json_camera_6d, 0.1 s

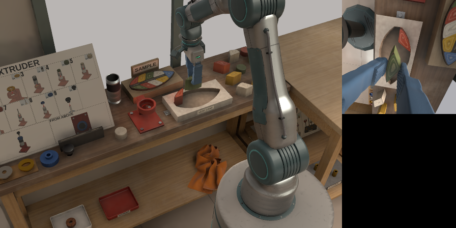R 80 -136 1494, 7 73 68, -33 -62 71, 25. Base. Camera 1049, 2 -72 -69
{"arm": {"position": [0.080, -0.136, 1.494], "rotation": [-0.940, 0.279, -0.198, -0.333, -0.622, 0.709], "gripper": 0.025}, "base": [0.000, 0.000, 0.000]}

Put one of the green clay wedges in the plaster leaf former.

{"arm": {"position": [0.067, -0.115, 1.474], "rotation": [-0.994, 0.057, 0.089, 0.028, -0.670, 0.742], "gripper": 0.013}, "base": [0.000, 0.000, 0.000]}
